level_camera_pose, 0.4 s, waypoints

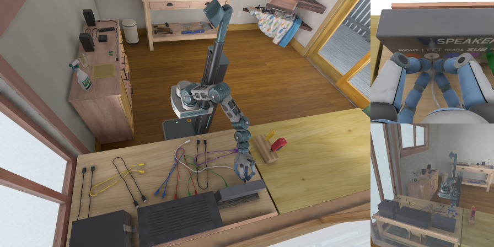R 426 998 312, 15 69 -71, -79 51 33, 17, tips 0 -17 156, 15 0 155, 0 19 156, -19 0 156. Base. Camera 1083, 5 82 57, 100 -7 0
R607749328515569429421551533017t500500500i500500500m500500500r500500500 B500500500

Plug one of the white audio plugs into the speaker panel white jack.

R607749327515569429421551533002i501500500m500496498r504500498
